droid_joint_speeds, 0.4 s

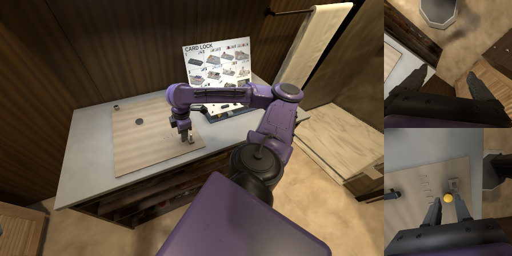R joints 82 93 101 133 -52 -111 17, 362 -345 55, 0 0 -100, -86 51 0, 33. L joints 148 49 57 115 93 109 -161, 408 191 228, 0 0 -100, 0 100 0, 94. Torso joints 697. Base. Head -53 49. Camera 97 -62 549, 39 -52 -76, -80 -60 0

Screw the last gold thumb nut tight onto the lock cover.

[-0.04, -0.01, -0.08, 0.00, -0.13, 0.11, -0.05, 0.65, 0.00, 0.00, 0.00, 0.00, 0.00, 0.00, 0.00, 0.00, 0.000, 0.000, 0.000, 0.000, 0.00, 0.00]
